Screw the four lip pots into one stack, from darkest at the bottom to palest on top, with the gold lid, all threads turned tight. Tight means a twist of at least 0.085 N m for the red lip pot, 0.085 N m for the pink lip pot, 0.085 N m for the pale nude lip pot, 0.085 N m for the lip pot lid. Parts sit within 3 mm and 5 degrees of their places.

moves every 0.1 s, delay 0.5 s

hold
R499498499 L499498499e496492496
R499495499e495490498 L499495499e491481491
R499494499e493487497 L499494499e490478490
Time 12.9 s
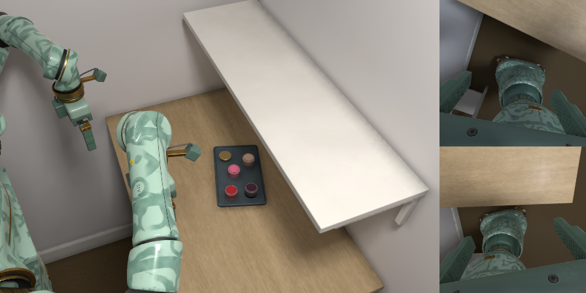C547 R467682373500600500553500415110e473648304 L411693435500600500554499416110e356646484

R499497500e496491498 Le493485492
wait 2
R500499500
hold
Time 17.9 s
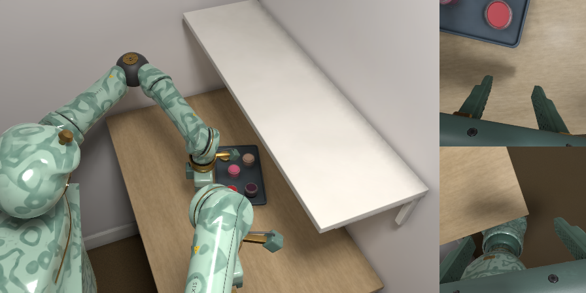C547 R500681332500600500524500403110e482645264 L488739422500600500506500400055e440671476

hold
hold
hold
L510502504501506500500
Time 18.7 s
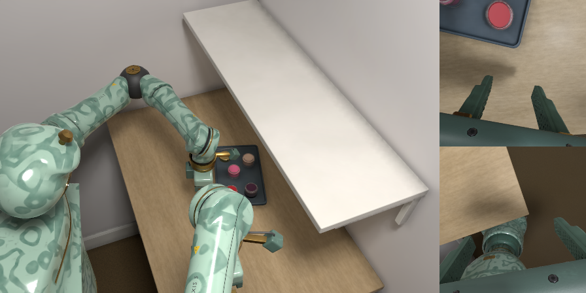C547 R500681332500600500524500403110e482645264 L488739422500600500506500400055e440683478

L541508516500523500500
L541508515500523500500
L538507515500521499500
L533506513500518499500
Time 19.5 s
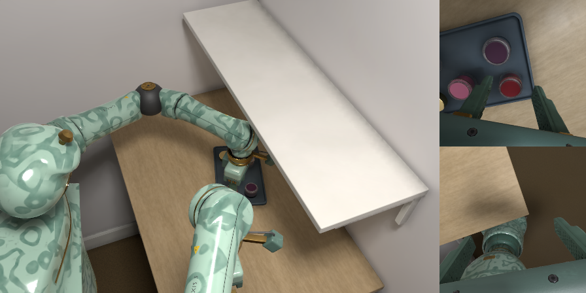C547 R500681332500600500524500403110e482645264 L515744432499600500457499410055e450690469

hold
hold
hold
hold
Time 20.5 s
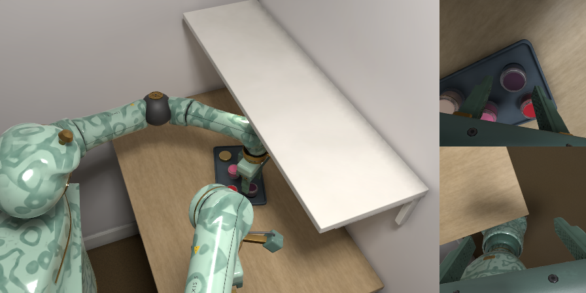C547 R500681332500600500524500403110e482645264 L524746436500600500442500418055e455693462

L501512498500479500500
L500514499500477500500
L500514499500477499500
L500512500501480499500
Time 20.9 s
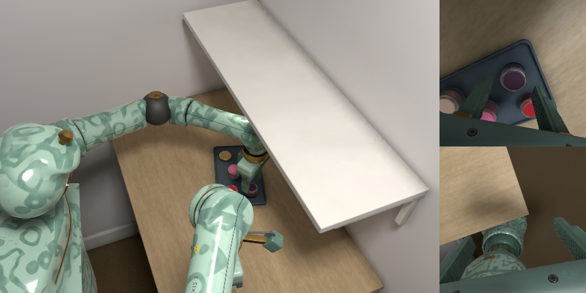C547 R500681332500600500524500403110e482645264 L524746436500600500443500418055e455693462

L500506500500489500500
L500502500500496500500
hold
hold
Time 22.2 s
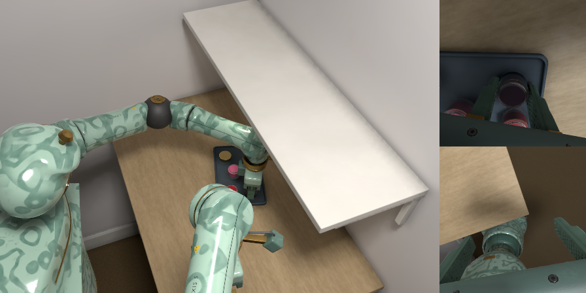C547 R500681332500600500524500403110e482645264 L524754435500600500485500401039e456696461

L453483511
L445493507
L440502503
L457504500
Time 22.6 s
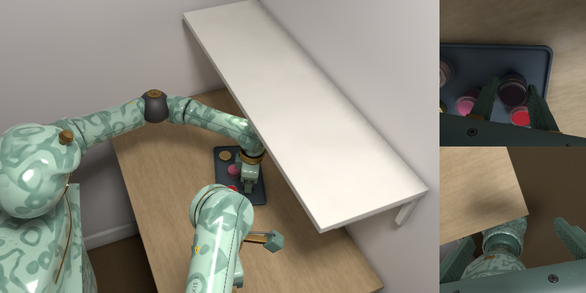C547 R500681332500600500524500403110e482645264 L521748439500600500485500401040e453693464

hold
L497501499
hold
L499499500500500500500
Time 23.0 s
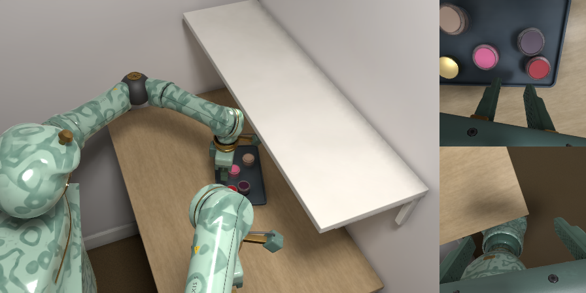C547 R500681332500600500524500403110e482645264 L504742443501600500485500401033e439689478

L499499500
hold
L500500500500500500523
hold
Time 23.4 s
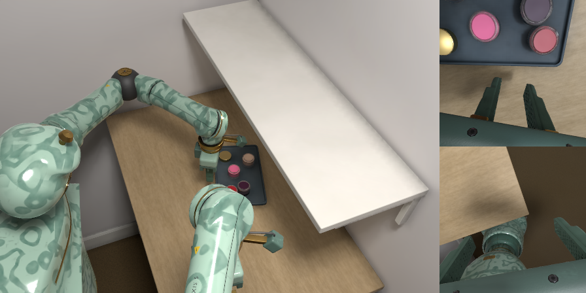C547 R500681331500600500524500403110e482645264 L493744443500600500485500401033e432689483

hold
hold
hold
L505500498500499500500
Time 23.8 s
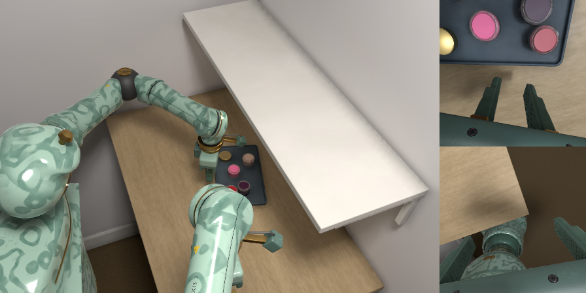C547 R500681332500600500524500403110e482645264 L493744443500600500485500401033e432689483

L514501496500498500500
L525502495500497500500
L531502494500497500500
L534502493500497500500
L535503492500496499500
L532503492500496499500
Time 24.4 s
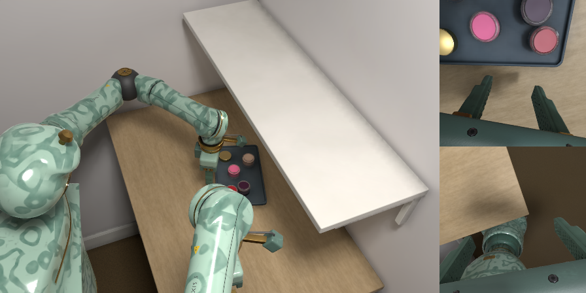C547 R500681332500600500524500403110e482645264 L494744443500600500486500401056e432689482

L527502494500497499500
L518501496
L508500498
hold
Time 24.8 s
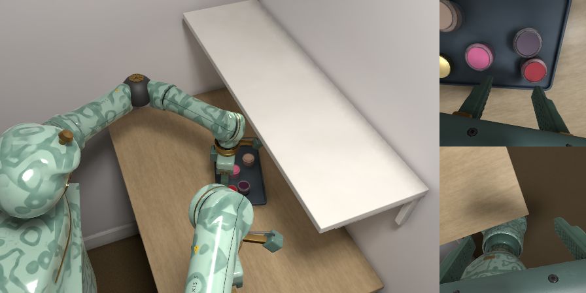C547 R500681332500600500524500403110e482645264 L506745440499600500490500401056e442690476

hold
L501504500500501500500
L501509499500503500500
L501513498500505500500
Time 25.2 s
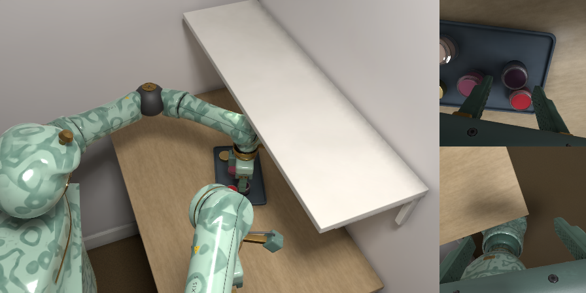C547 R500681332500600500524500403110e482644264 L517746438500600500494499400056e450691468

L501514499500506500500
L500513500500506500500
L499512500500505500500
hold
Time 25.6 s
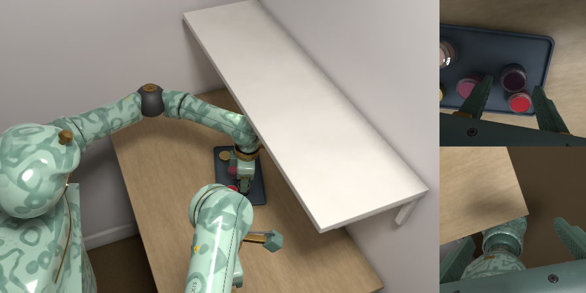C547 R500681332500600500524500403110e482645264 L518746438500600500494500400056e451691467

L500502500
hold
hold
L499499499501500500477
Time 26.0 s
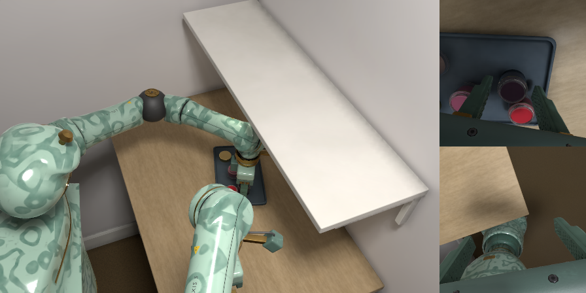C547 R500681332500600500524500403110e482645264 L519752437500600500486500401056e451695466

hold
hold
hold
L500498501
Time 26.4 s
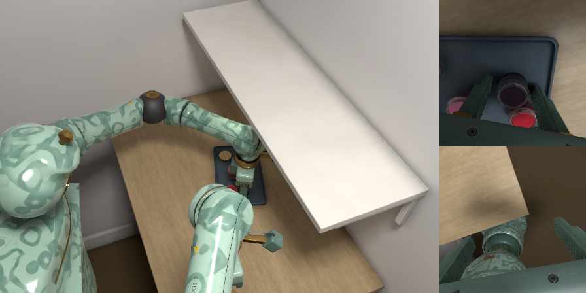C547 R500681332500600500524500403110e482645264 L519754437500600500484500401056e451696466

L502489502500500500493
L502480503500500499504
L494475502
L484476503
L472482504
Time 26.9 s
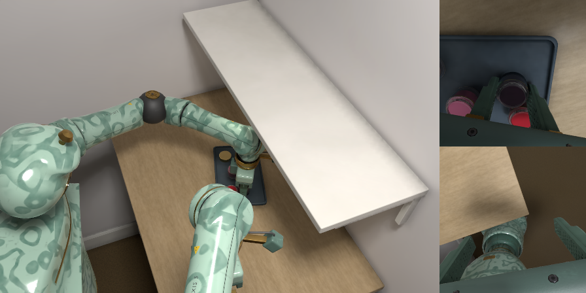C547 R500681332500600500524500403110e482645264 L519754437500600500484500401039e451695466

L462490504
L453497504
L447502504
L444508504
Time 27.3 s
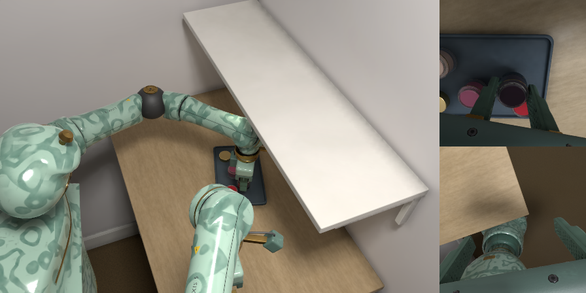C547 R500681332500600500524500403110e482645264 L518746438501600501484501401039e451692467

L445513503
L449516503
L454518502
L465519502
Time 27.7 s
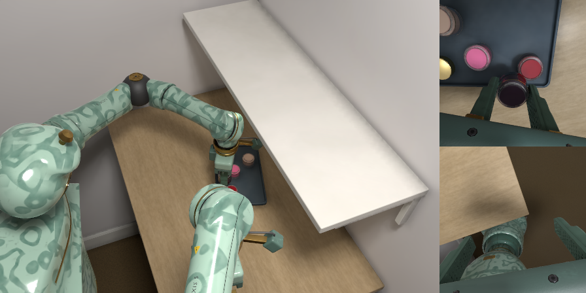C547 R500681332500600500524500403110e482645264 L501743440501600501484501401039e440689477

L477518501
L488514501
L496509500
hold
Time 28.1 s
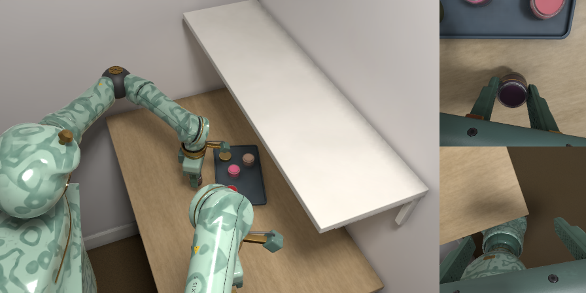C547 R500681332500600500524500403110e482645264 L482748441501600501484501401039e424690486

L500501500
hold
hold
L500501500500500500516
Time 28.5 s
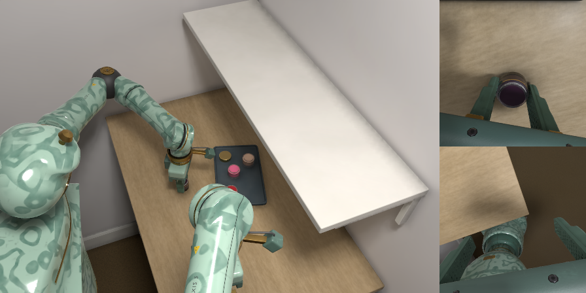C547 R500681332500600500524500403110e482645264 L472755442500600500484500401039e416693489

hold
hold
hold
L499492500500497500500
L500480500500492500500
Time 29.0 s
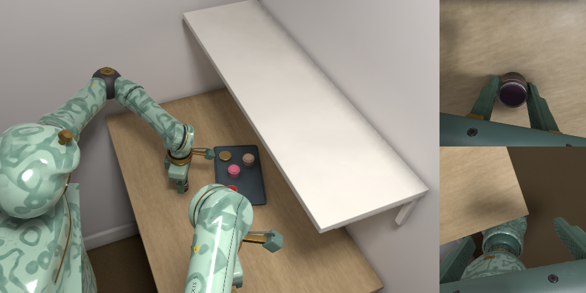C547 R500681332500600500524500403110e482645264 L472756442500600500484500401039e416693489

L506473499500485499500
L516475497500479499500
L526482496500473500500
L533488494500469500500
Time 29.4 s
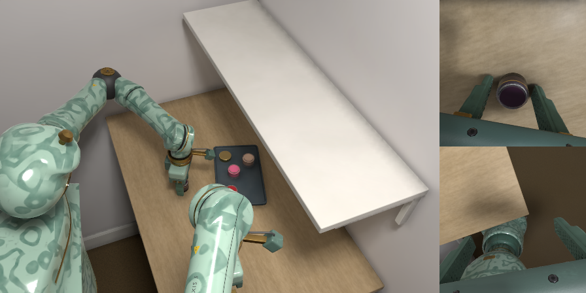C547 R500681332500600500524500403110e482645264 L472756442500600500484500401055e416693489

L538493492501466500500
L541496490501464499500
L542500489500464499500
L541502489500465499500
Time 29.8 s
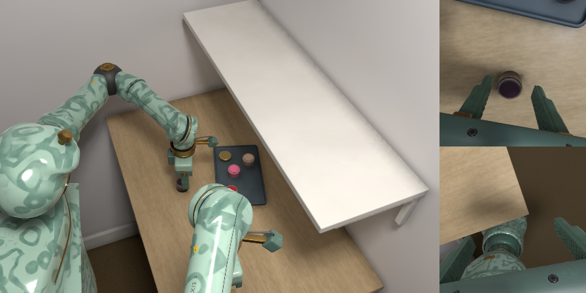C547 R499681332500600500524500403110e482644264 L476746441501600500508500400055e418689489

L537504490500468499500
L532505490500473499500
L523504493500481499500
L512502497
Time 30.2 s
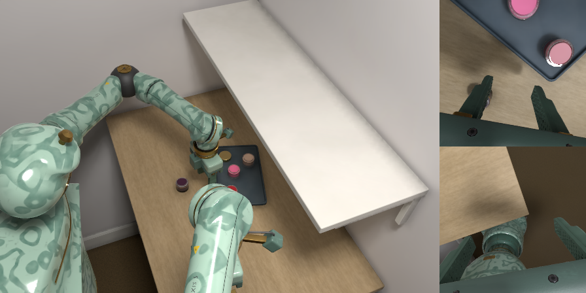C547 R500681332500600500524500403110e482644264 L492744438500600500555500416055e432686483

hold
L499500500
hold
L499502500500499500500
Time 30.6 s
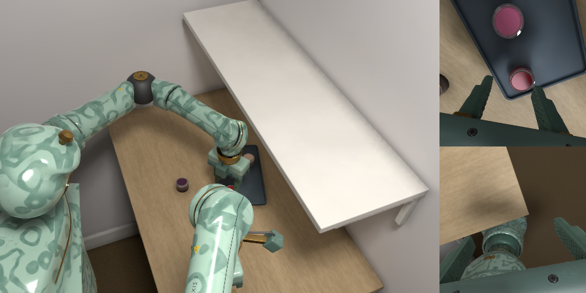C547 R500681332500600500524500403110e482644264 L507746434499600500585500447055e444685474

L499507500
L499511500500498500500
L500514499
L500514500501498500500
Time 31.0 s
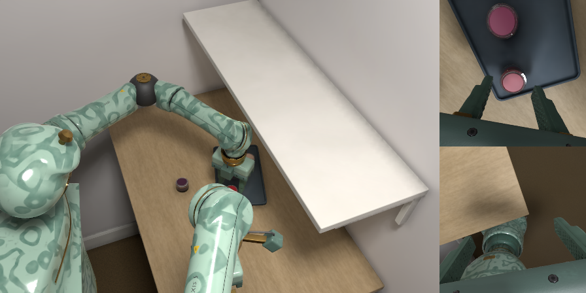C547 R500681332500600500524500403110e482645264 L509746433500600500587500451055e447685472

L500513500501498500500
L499509500500498499500
L499504499
hold
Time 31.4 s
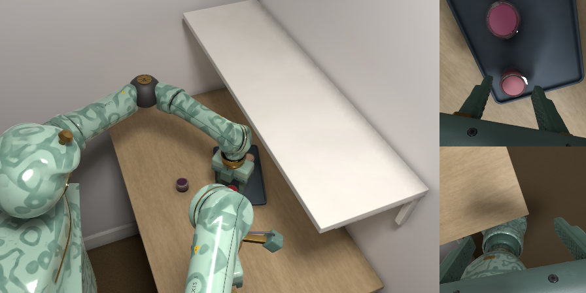C547 R500681332500600500524500403110e482645264 L509748433500600500588500452055e447686472

hold
hold
L499499500500500500478
hold
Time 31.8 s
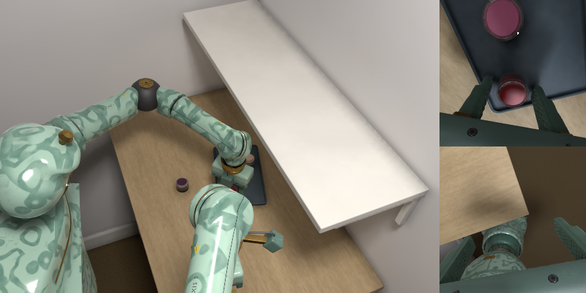C547 R500681332500600500524500403110e482645264 L509754433500600500589500455055e447689471

hold
hold
L497496501500499500494
L492490504500496500500
L484486508500492500500
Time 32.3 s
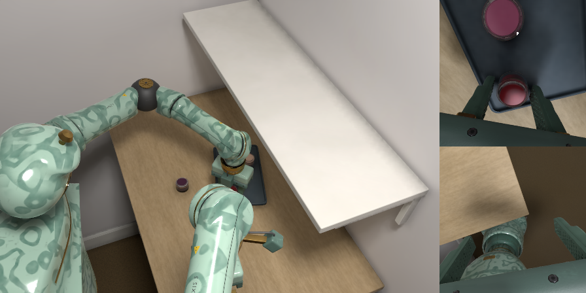C547 R500681332500600500524500403110e482645264 L509754433500600500589500455039e447689472

L475486512500489500500
L467488515500487500500
L462491518500486500500
L460493519500487501500
L460495519500487501500
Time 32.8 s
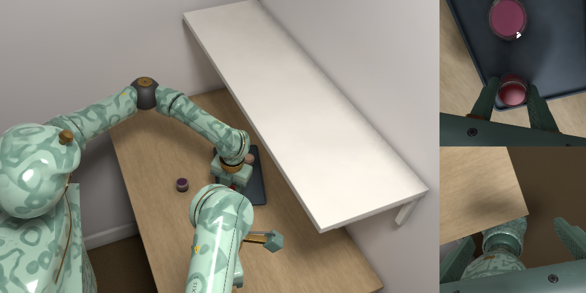C547 R500681332500600500524500403110e482645264 L507752434501600500590500457039e446688473

L464496517500488501500
L469497515500490501500
L479498510500493500500
L490500505
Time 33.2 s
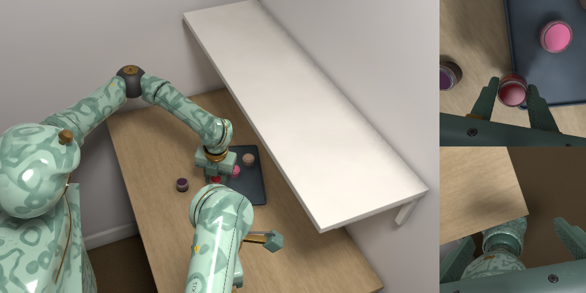C547 R500681332500600500524500403110e482645264 L497748439501600500596499471039e434684481

L497500501
hold
hold
L495499495
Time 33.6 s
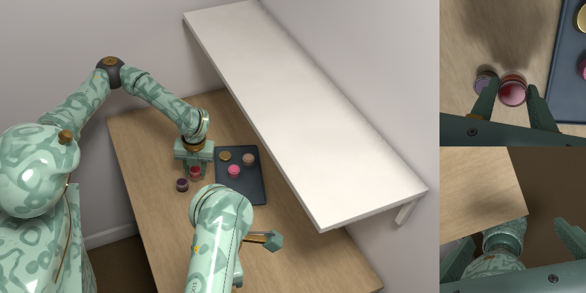C547 R500681332500600500524500403110e482645264 L480746447501600500600499490039e420682488

L491500490
L487501487500499500500
L486501487500499501500
L489502490
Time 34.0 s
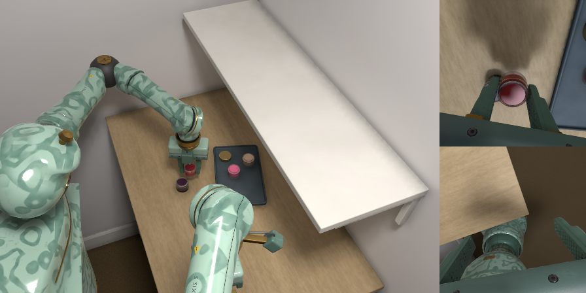C547 R500681332500600500524500403110e482645264 L478746448501600500600499493039e417682489

L493503493
L497505496
L499506499
L500506500
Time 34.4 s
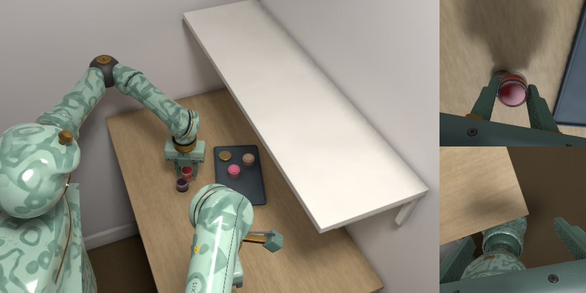C547 R500681332500600500524500403110e482645264 L474746445501600500600499493039e416682489

L499506500500503500500
L499506500500523500500
L499506500500544501500
L499506500500556501500
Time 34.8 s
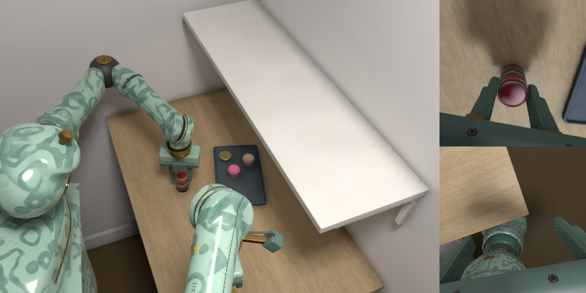C547 R500681332500600500524500403110e482645264 L471747442500600500600500494039e417683489

L499506500500558501500
L499506500500559501500
L499506500500559501500
L499506500500559502500
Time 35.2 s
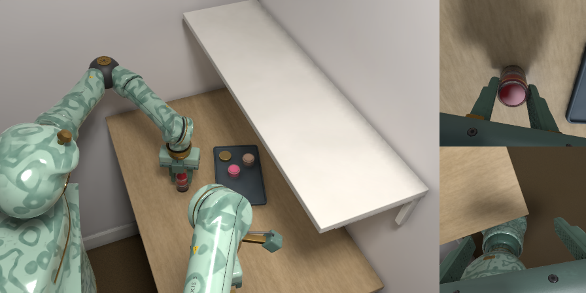C547 R499681331500600500524500403110e482644264 L471749442500600500598500482039e416684489

L499506500500559502500
L499506500500559502500
L499506500500559502500
L499506500500559502500
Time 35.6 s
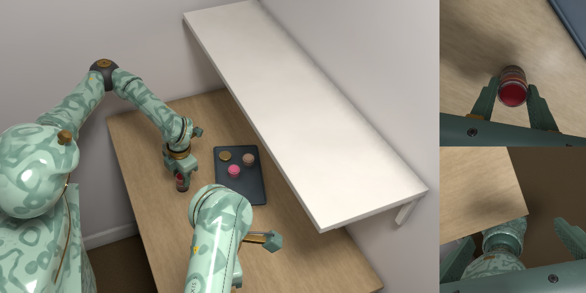C547 R499681331500600500524500403110e482645264 L471749442501600500555499416039e416686489

L499506500500559502500
L499506500500559502500
L499506500500559502500
L499506500500558502500
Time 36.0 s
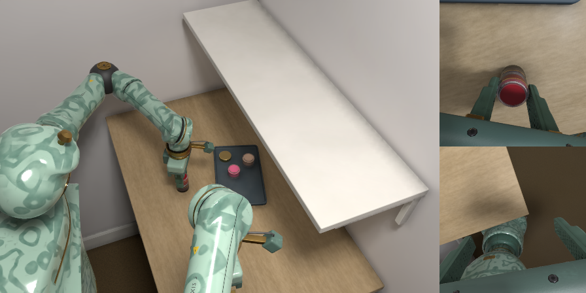C547 R499681331500600500524500403110e482645264 L471749442501600500474500403039e415689489

L499506500500559502500
L499506500500559502500
L499506500500559502500e501505499
L499506500500559502500
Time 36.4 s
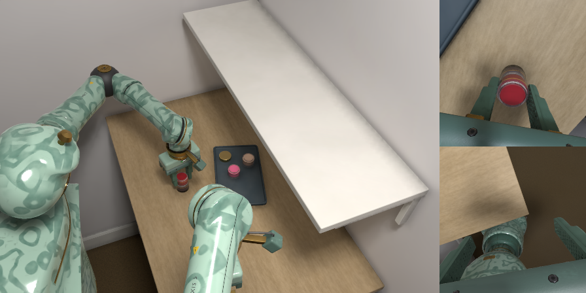C547 R499681331500600500524500403110e482645264 L471749442501600500416501446039e415692489

L499506501500559502500
L499506501500558502500
L499506501500559502500
L499506501500559502500
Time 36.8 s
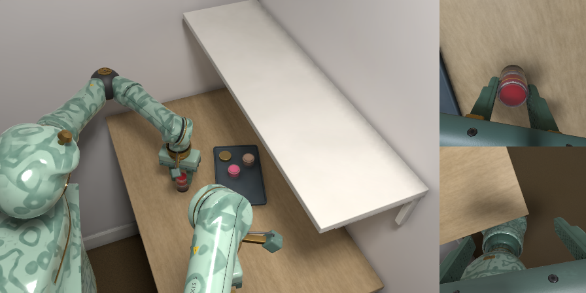C547 R499681331500600500524500403110e482645264 L471749442501600500406501535039e415694489

L499506501501558502500
L499506501501559502500
L499506501501559502500
L499506501500559502500
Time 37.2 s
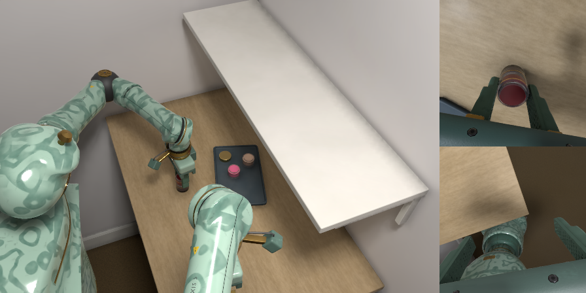C547 R499681331500600500524500403110e482645264 L472749442501600500454501589039e415696489

L499505501500556501500
L499505501500536501500
hold
hold
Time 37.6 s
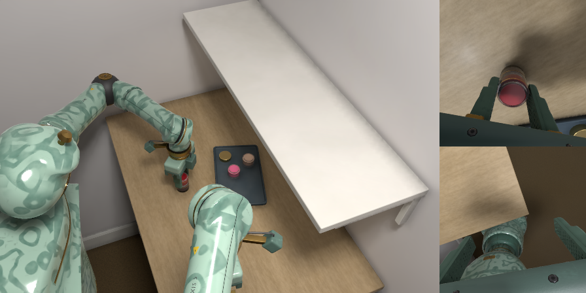C547 R499681331500600500524500403110e482645264 L471749441501600500545500589039e415699488

hold
L499505501501501501517
hold
hold
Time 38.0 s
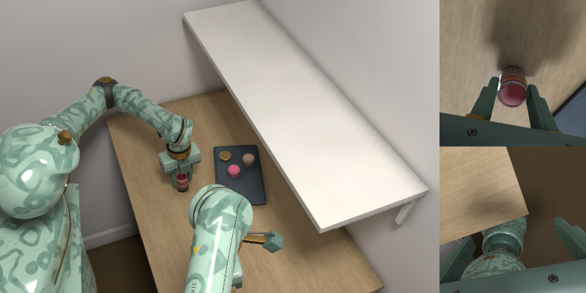C547 R499681331500600500524500403110e482645264 L471750442501600500592499539039e414702488

hold
L499494499500492500500
L499485499500479499500
L500478500500465499500
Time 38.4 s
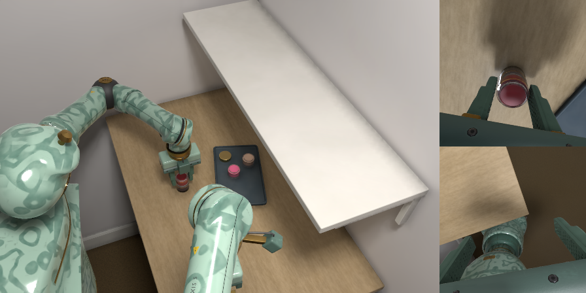C547 R499681331500600500524500403110e482645264 L471750442500600500593500536056e414702488

L502477500500455499500
L509481501500448499500
L518486504500442499500
L527492508500440500500
